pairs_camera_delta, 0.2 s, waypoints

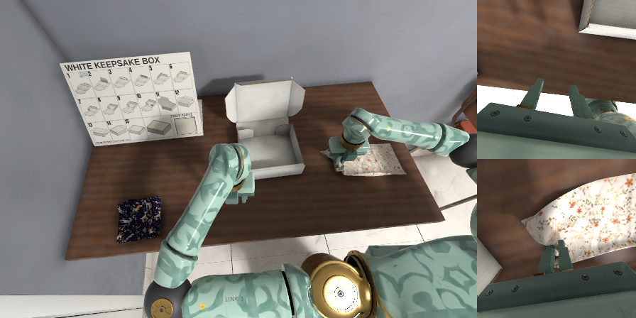R 353 7 836, 8 49 87, 100 -5 -7, 9. L -15 111 674, 2 50 87, 100 -1 -1, 50. Base. Camera 764, -2 -50 -87

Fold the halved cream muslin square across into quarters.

R: position x=+4 y=-8 z=-12 rotation rx=-0.2 ry=-1.3 rz=+0.8 grip=-4 | L: position x=+0 y=+0 z=+0 | base forward=+0 left=+0 turn_left=+0.0
